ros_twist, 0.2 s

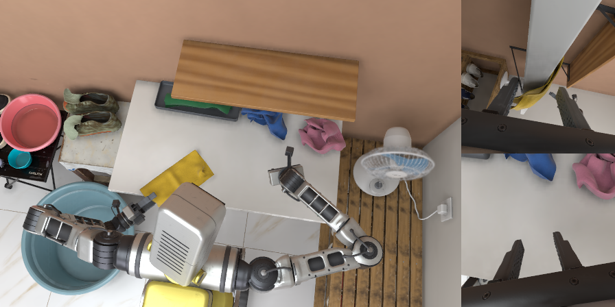R 428 -249 922, 43 13 -90, 34 -94 3, 46. L 288 210 776, 74 -68 0, 0 0 100, 59. Base. Camera -19 -168 2320, 32 7 -94, 16 -99 -2

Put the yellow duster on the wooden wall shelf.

right_twist: {linear: {x: 0.000, y: 0.000, z: 0.000}, angular: {x: 0.00, y: 0.00, z: 0.00}}
right_gripper: {position: 0.046}
left_twist: {linear: {x: -0.050, y: -0.009, z: 0.009}, angular: {x: 0.01, y: 0.00, z: -0.04}}
left_gripper: {position: 0.055}
cmd_vel: {linear: {x: 0.000, y: 0.000}, angular: {z: 0.00}}
